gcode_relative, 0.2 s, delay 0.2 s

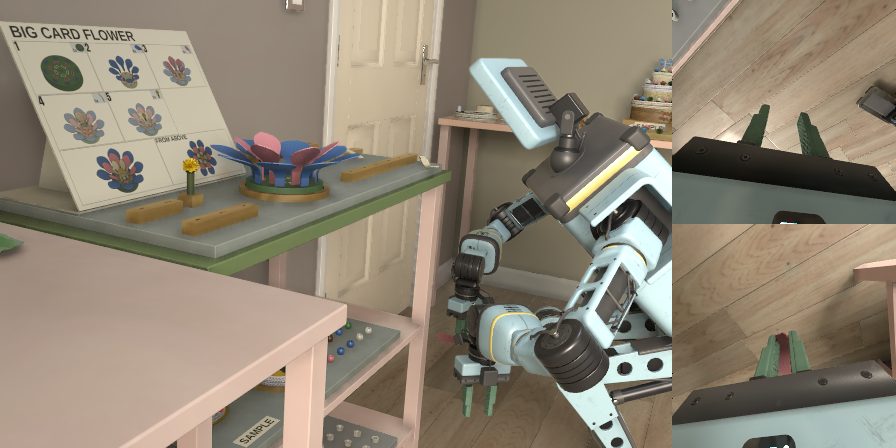R 408 -237 295, 1 0 -100, 60 80 0, 15. L 411 214 317, 0 0 -100, -95 -31 0, 40. Base. Camera 632 1675 1085, 7 -97 -25, -99 -9 5

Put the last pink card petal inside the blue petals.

T1 G91 G1 X-0.6 Y5.8 Z6.0 A0.0 B-0.2 C-1.6 S12.5
